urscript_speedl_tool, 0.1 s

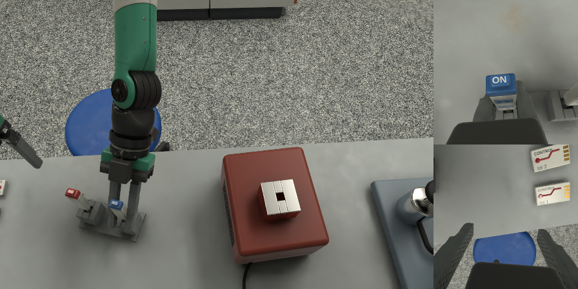R -358 579 272, 0 100 0, -98 0 18, 80. L -149 607 159, -16 72 -68, -97 0 23, 20. Camera 681, 3 88 47, 100 -4 0

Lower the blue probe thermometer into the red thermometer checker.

speedl(in_tool([0.000, 0.000, 0.000, 0.00, 0.00, 0.00]), a=5) # right
rq_move(0) # right
speedl(in_tool([0.060, 0.002, -0.059, 0.00, 0.00, 0.00]), a=5) # left
rq_move(255) # left
